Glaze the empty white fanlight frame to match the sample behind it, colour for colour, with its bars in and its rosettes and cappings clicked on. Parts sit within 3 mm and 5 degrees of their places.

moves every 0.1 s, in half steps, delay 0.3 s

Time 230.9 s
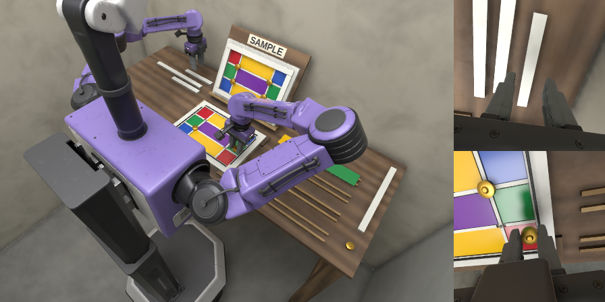C552 R506695412492600506576510436023e555600347 L469691530500600500563500577038e403626478

hold
hold
hold
hold
R500506500
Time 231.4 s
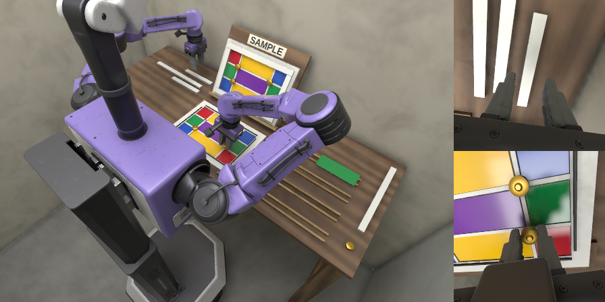C552 R502698415491599508576512437023e552602354 L469691530500600500563500577038e403626478

R500512500
R500516500
R500514500
R498510502
R498506502500500498500e499506508
R495504503497500495500
R495502503492500488500
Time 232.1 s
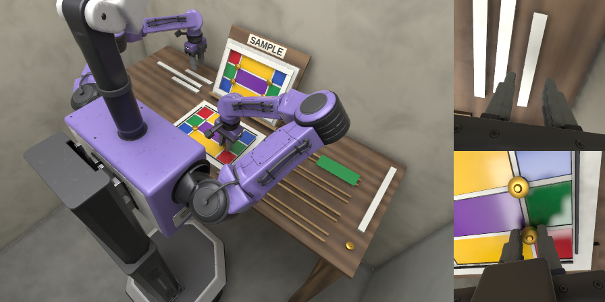C552 R502700415491599508576512437023e552602355 L469691530500600500563500577038e403626478

R498502502488500486500
R500504500487500483500
hold
hold
hold
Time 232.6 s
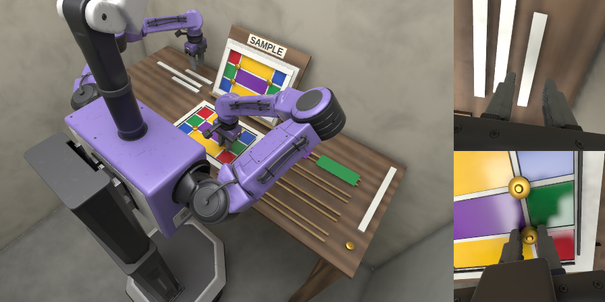C552 R501701416496600504577506436023e549601360 L469691530500600500563500577038e403626478

hold
hold
hold
R500500500500500500515
R500498500
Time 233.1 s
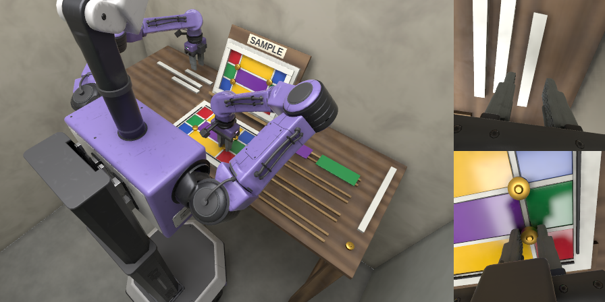C552 R501701416500600501577501436023e547600362 L469691530500600500563500577038e403626478

R500496500
R500492500
R500486500
R503480496
R517482485e513494474
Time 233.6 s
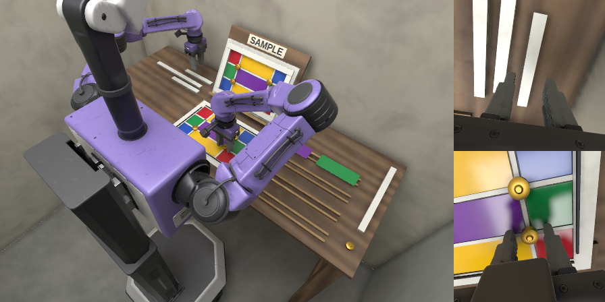C552 R501701416500600501577501436038e547600362 L469691530500600500563500577038e403626478

R532488471498500500500e523498462
R532502471
R524514480
R512524490
R505526497
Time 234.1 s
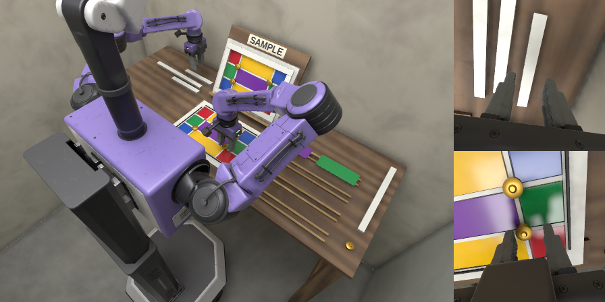C552 R505699412500600500577500436038e549599357 L469691530500600500563500577038e403626478

R502526498
R502522498
R504504499
R505482497
R510464492e501484474
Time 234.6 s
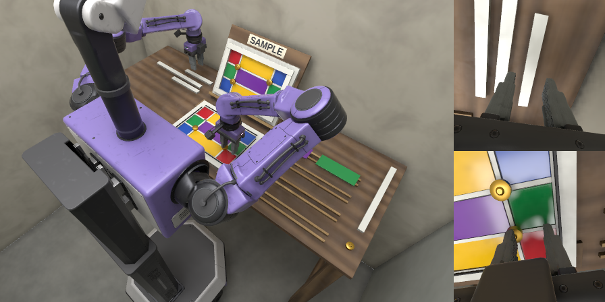C552 R506700412499600501577502436038e551600356 L468691529500600501563499577038e403625478

R520448479e509480453
R545452453e525488419
R575466426e540498385
R597484404e549514357
R610494392e549530336
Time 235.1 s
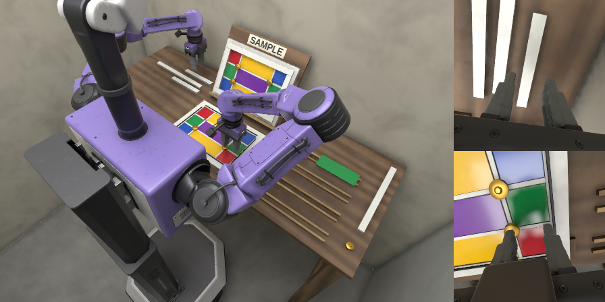C552 R508694410500600500577500436038e551598350 L469691530500600500563500577038e403626478

R613498385e541548324
R613500383e530566316
R613500383e515586312
R613500383e501616309
R613502385e486660312
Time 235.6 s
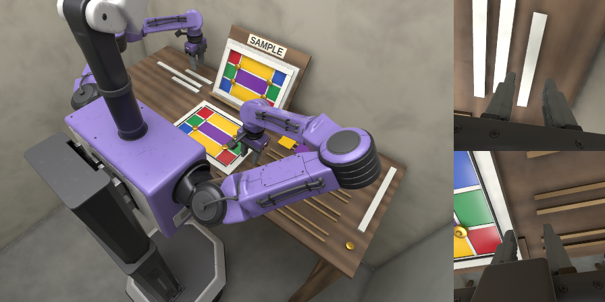C552 R528692391499600501577501436038e560603321 L469691530500600500563500577038e403626478

R611502384e467714329
R611504386e445738358
R611504386e425726390
R613506385
R618506380496500497503
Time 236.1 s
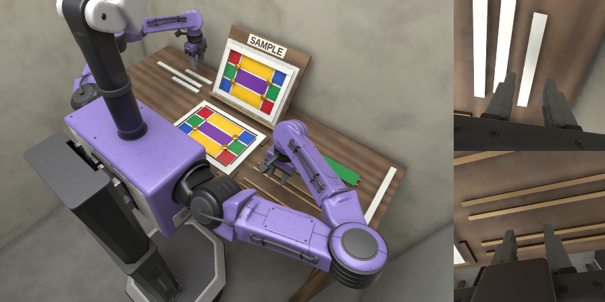C552 R549691370499600501577502436038e557634286 L469691530500600500563500577038e403626478

R618504378
R618504378
R618504378
R616504379e459520478
R613504383e471504480
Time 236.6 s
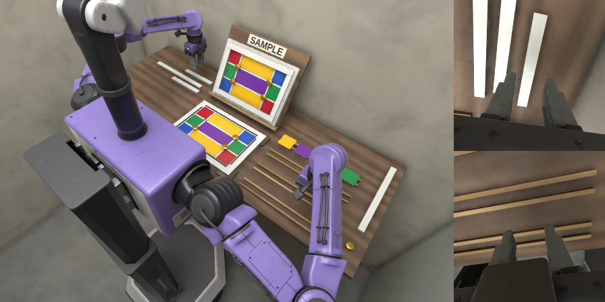C552 R572692348499600502577502437041e542662274 L469691530500600500563500577038e403626478

R608504390e483494485
R593508405e489498492
R575510422e494506499
R548510448
hold
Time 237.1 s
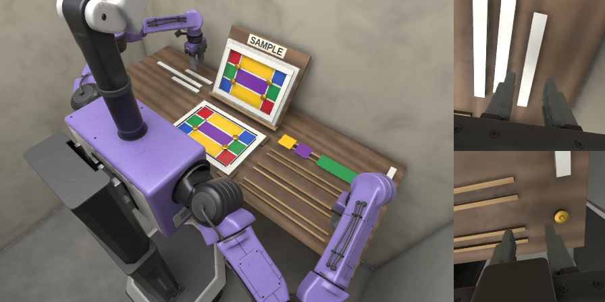C552 R590693330499600501577501437041e536664270 L469691530500600500563500577038e403626478

hold
hold
R502500498
hold
R502502500
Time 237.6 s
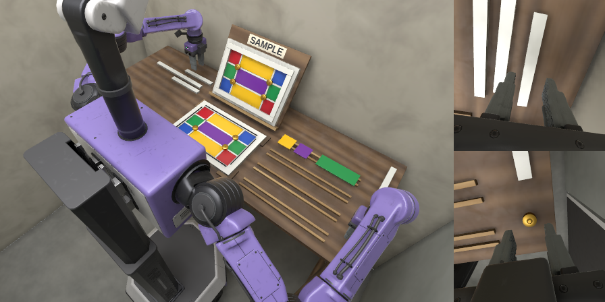C552 R596694323500600500577500437041e536665271 L469691530500600500563500577038e403626478

R500518500
R500536500500502500497
R500550500
R500552500
R500548500498500500500
R500542500e488528508
R500532500
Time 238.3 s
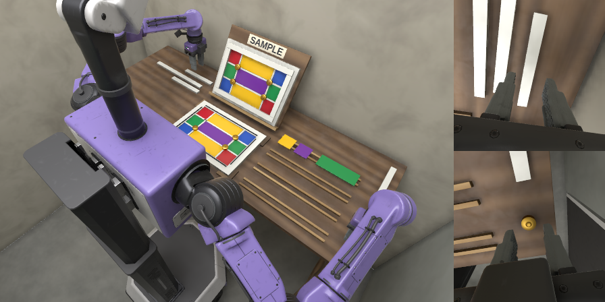C552 R596699323500600500577500436038e535668271 L469691530500600500563500577038e403626478

R500522502
R500514500
R500506500500500498462
hold
R498500502
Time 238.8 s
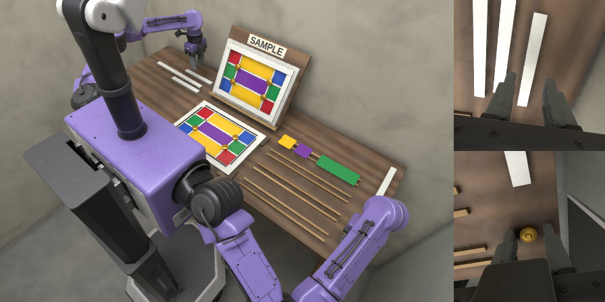C552 R596706323500600499577500436038e533672272 L469691530500600500563500577038e403626478

hold
hold
hold
R500500500
hold
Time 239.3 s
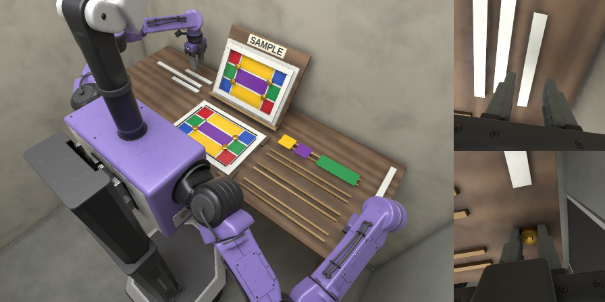C552 R596706323501600500577499436023e533673272 L469691530500600500563500577038e403626478

hold
R500482500
R497464504
R484438519
R464426540502500502500e525448488
R438430570e528446493
R418446593e531452500
R405466608501500504500
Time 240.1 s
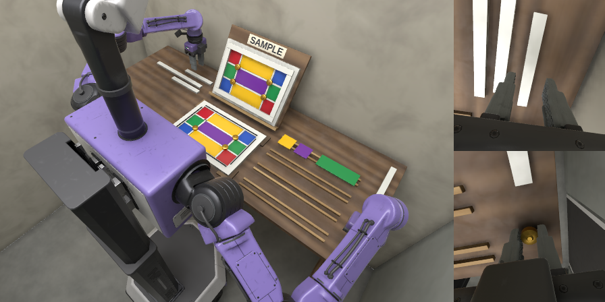C552 R594699325501600500577499436023e535668271 L469691530500600500563500577038e403626478

R397480615503500505500
R395492619
R393496618503500505500
R393500618
R390500620503500505500
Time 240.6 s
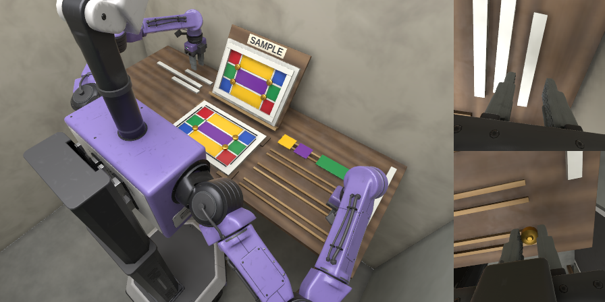C552 R578692344499600500577501436023e541659272 L469691530500600500563500577038e403626478

R392500620
R392500620506500503500
R393500618506500503500
R393500618506500503500
R393500618
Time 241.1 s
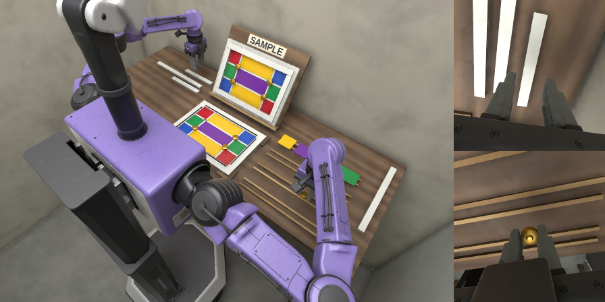C552 R559692366498600501577502436023e554642282 L469691530500600500563500577038e403626478

R392500620505500505500
R392500622
R392500622505500505500
R390500622505500505500
R390500622e483446666
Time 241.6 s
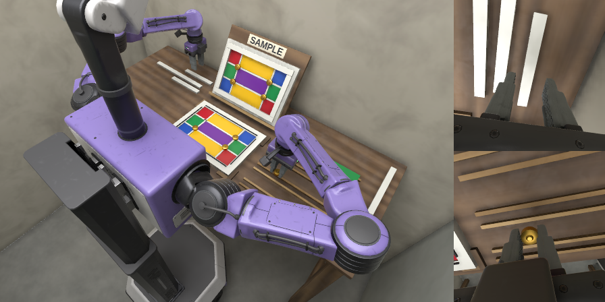C552 R542692385497600502577504436023e564618307 L469691530500600500563500577038e403626478

R390500622505500505500e472462662
R390500622e465476656
R390500622506498503500e454484650
R390500622506498503500e445490644
R390500622506500503500e438498637
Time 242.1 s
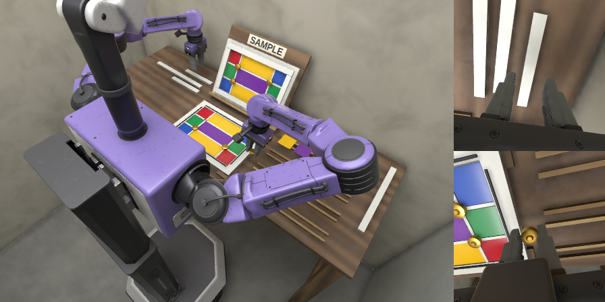C552 R520692409494600504576507436023e561607338 L469691530500600500563500577038e403626478

R392500620506500503500e431504630
R392500620505500505500e424512624
R392502620e417520617
R395510617e415528608
R402518610506500503500e417536598
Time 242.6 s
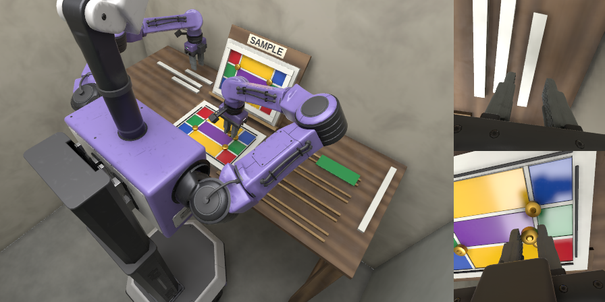C552 R501692431493600505577509436023e549606364 L469691530500600500563500577038e403626478

R420528591e428538580
R441534568e446538559
R464528540e467528537
R482518521e482516519
R494508509
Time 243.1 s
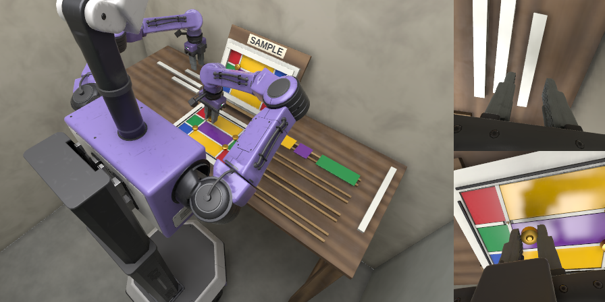C552 R485695448491599506577511437023e535612382 L469691530500600500563500577038e403625478

hold
hold
hold
hold
R502506500 L500522500500502500497
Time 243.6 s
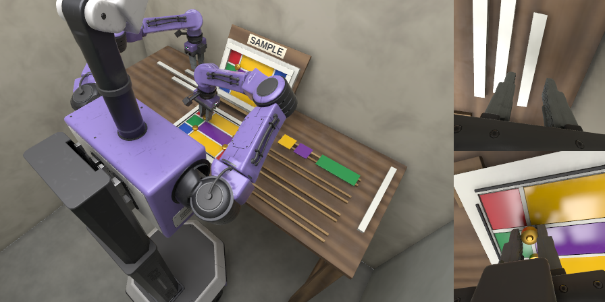C552 R482698452491599508576512437023e533614384 L469691530500600500563500577038e403625478

R502512500 L500542500
R502516500 L498560500
R500514502 L498566502
R498510502 L498560502
R495506503 L500550500500500500500e504526503
R495504503495500495500 L500538498
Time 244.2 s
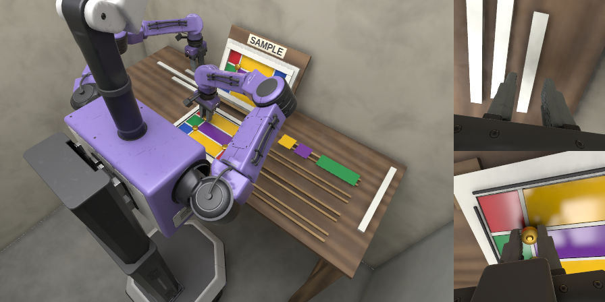C552 R482700452491599508576512437023e533615385 L469698530500600500564500577035e404628479

R495502503492500490500 L500528500
R498504502488500486500 L500518500
R500504500486500485500 L500508500500500500465
R500504498490500488500
L502500500
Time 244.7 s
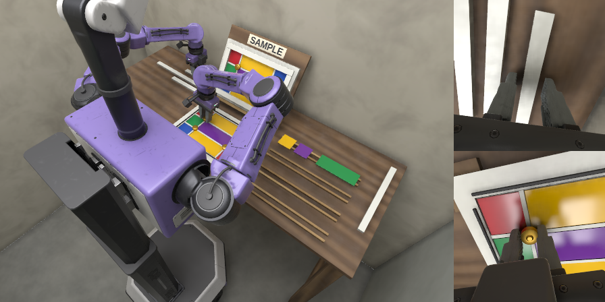C552 R481701453494600504577507436023e529616387 L469705530500600500564500577035e404632479

hold
hold
hold
L500500500
hold
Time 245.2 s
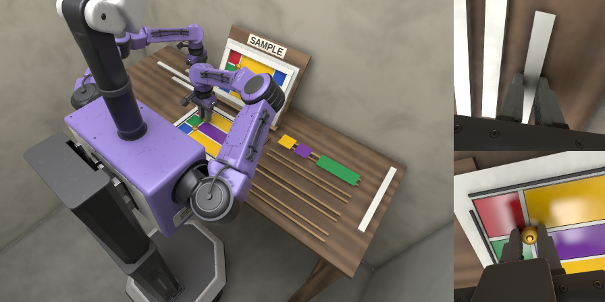C552 R481701453500600500577500436023e526615388 L469706530500600500564500577019e405632479

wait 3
R500500500500500500515 L500482500
R500498500 L498462498500498500500
R500496500 L491438482500488500500
R500490500 L483424462500476500500
R500484500 L471432440500464500500
R503480496 L463446424500454500500e421468487
R517482485 L457468415498448502500
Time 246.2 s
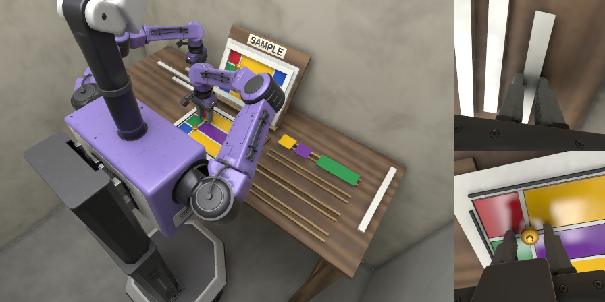C552 R481701453500600500577500436038e526615388 L468699528500600500561500579019e402628479

R532488471e535486476 L456482410498446502500
R534502472 L456492408498444502500
R524514480 L458496407498444500500
R512524490 L460498407498444500500
R503528496 L462500408498444500500
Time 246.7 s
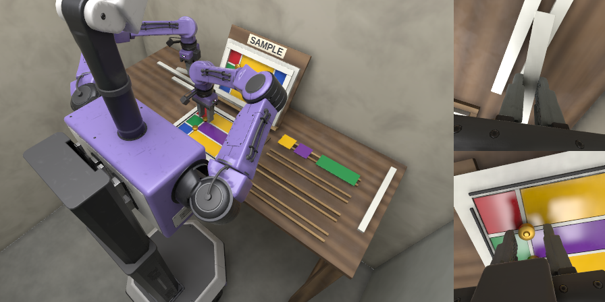C552 R484698451500600500577500436038e529613386 L462692516500600501537499593019e387623476

R500526498 L468502409498444502500
R500522498 L476502408498442502500
R501504496 L484502410498442502500
R501480496 L490502411498442500500
R503456496e500478490 L496502412498444500500e479502490
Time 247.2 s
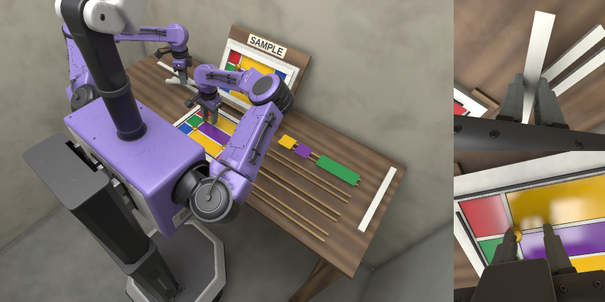C552 R486700449499600502577502436038e531613385 L455692499500600501502499600019e376623472

R512434492e506468481 L505500409498444500500e491496494
R541426477e532462461 L513498407500444500500e506488499
R577434457e556462439 L523498407500444500500
R608452443e578468421 L532502406500444500500
R629468432e588478409 L538504407498444500500
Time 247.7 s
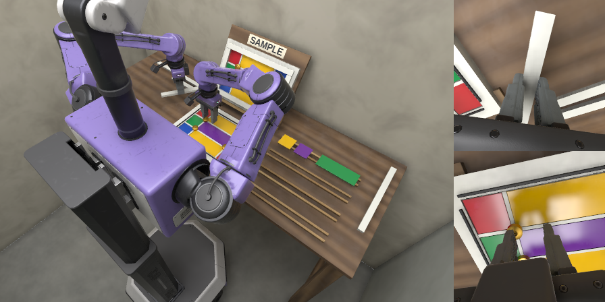C552 R487693448500600500577501436038e532609382 L454692481500600500463500593019e372622470

R638484426e590488401 L539508410498446500500
R643492423e586498396 L538514416498450500500
R643498423e579504393 L531526431500458500500
R643500423e573512390 L524536447500468500500
R643500423e566516388 L514532466500480500500
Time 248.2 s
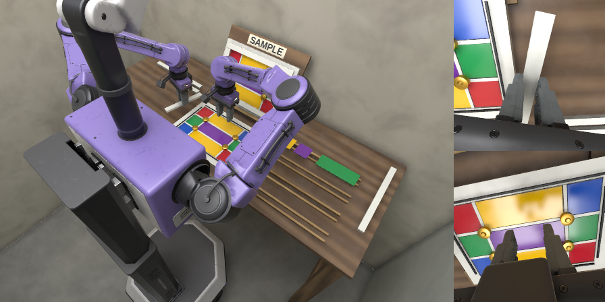C552 R506686438499600501577501436038e547605366 L459693465500600500436500577019e380616471

R645500421e557520389
R645502421e549524389
R643502421e542528392
R643502421e536532395
R645502421e529534400
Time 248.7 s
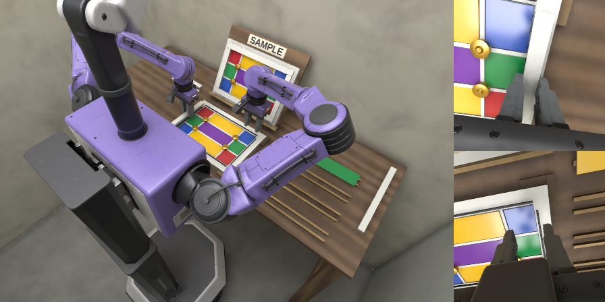C552 R533686425499600501577501436038e560608346 L463698457500600500423499564019e386613472

R645502421e522536404
R645502421e516538413
R645502421e511536419
R645502421498500498500e507534428
R645502421e504532436
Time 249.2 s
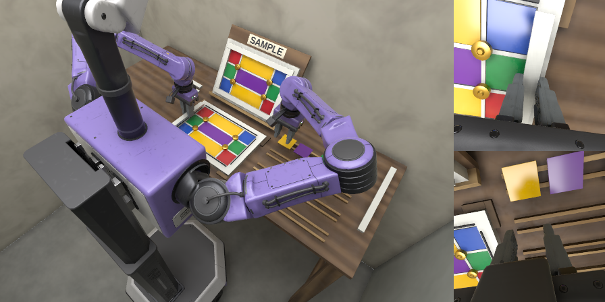C552 R559686411499600501577501436038e565614327 L463698457500600500423500564019e386613473

R645502421e502530447
R645502421e502528458
R644500423e502528468
R643500423
R643500423
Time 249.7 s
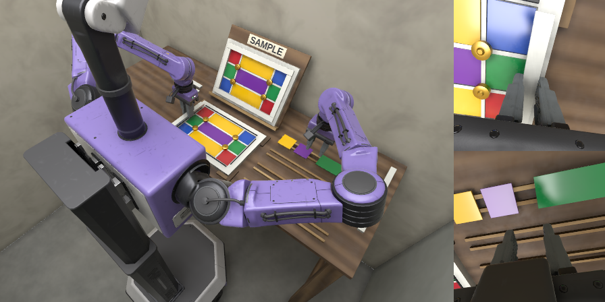C552 R588686395500600501577501436038e566620315 L463698457500600500423500564019e386614472

R643502421
R643500423
R640500424
R631500429
R613500438e511516541
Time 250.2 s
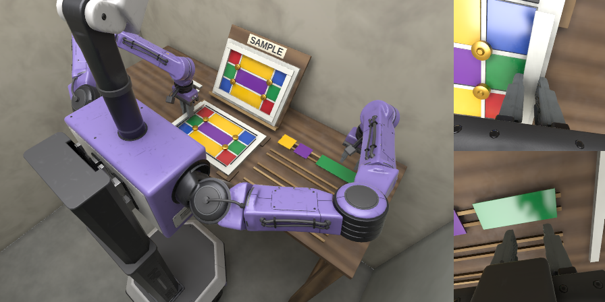C552 R611686383499600501577501436038e567624313 L463698457500600500423500564019e386613473

R591500450e509518538
R561500467
hold
hold
hold
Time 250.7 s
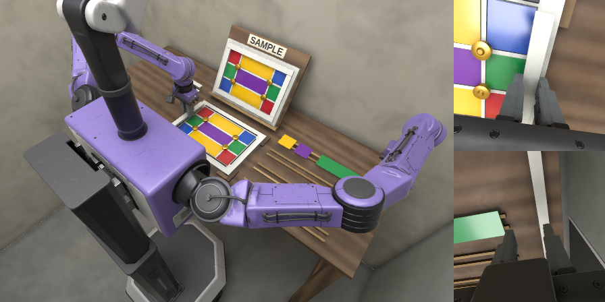C552 R633686371499600500577501436038e568626319 L463698457500600500423500564019e386613473

hold
hold
L500506502498498500500
L500514502498498498500
L500520502
L500520502
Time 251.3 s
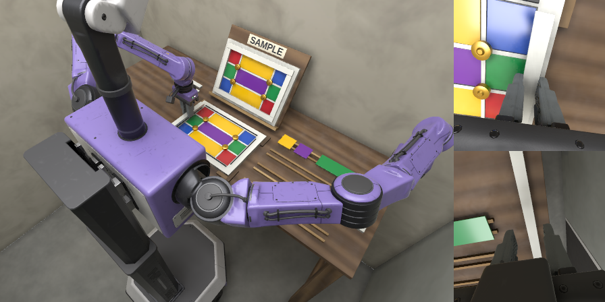C552 R636686369500600500577500436038e568626320 L463698457500600500423500564019e386614473

L502514498
L505508497
L507506495
L507506495
L507506495
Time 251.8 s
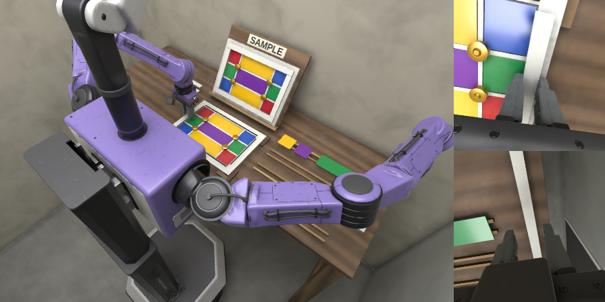C552 R636686369500600500577500436038e568626320 L463700457500600500423501564019e387614473

hold
L502502498
L500502500
L500502502
hold
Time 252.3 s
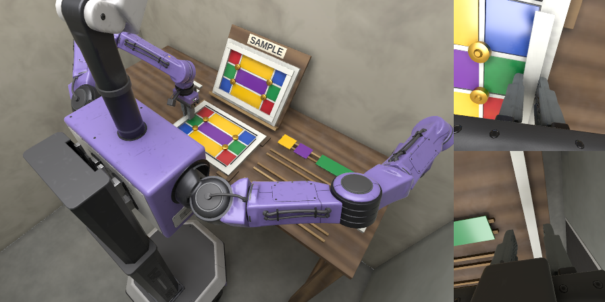C552 R636686370500600500577500436038e568626320 L464701457500600500423500564019e388614473

hold
hold
L500502502500500500515
L500500500
L500496500
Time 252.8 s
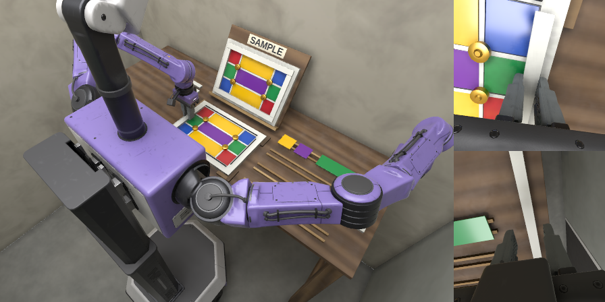C552 R636686369500600500577500436038e568626320 L464701457501600500423501564019e387614473

L500490500
L500486500
L502486498
L515488486
L529492473500500502500
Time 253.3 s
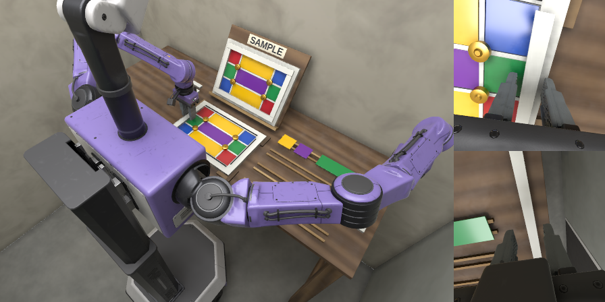C552 R636686369500600500577500436038e568626320 L464700457501600500423501564034e387614473

L529504473
L522514482e537498507
L510524492
L502526498
L498526500
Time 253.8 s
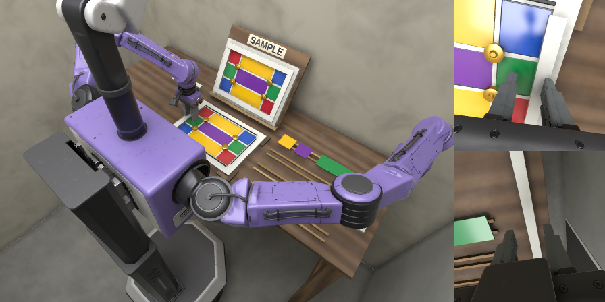C552 R636686369500600500577500436038e568626320 L467700454500600500423500564034e393611473

L500524500
L500504500
L500482500
L499460504496502497500
L499444508498506498500e467492492
